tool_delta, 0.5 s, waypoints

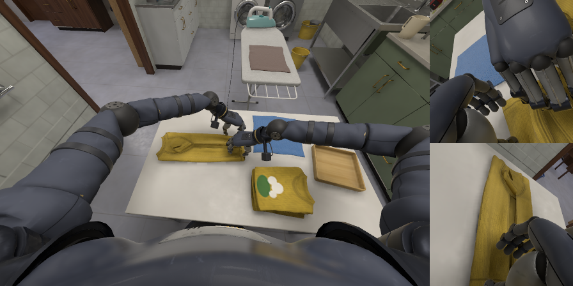R 105 579 321, -2 100 1, -95 -3 30, 46, tips 15 16 125, 21 78 125, 4 77 125, -12 78 122, -28 80 109. L 90 574 427, 3 100 -1, -100 3 -1, 46, tips 15 -16 124, 21 -77 125, 4 -78 125, -13 -78 122, -28 -80 110. Base. Head 0 57. Camera 631, 0 84 54, 100 0 0

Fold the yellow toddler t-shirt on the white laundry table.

R499502513500500500499t500500500i500501500m500501500r500501500l500500500 L503483516500500503501t500500500i500500500m500499500r500500500l500500500 B500500500 E499500
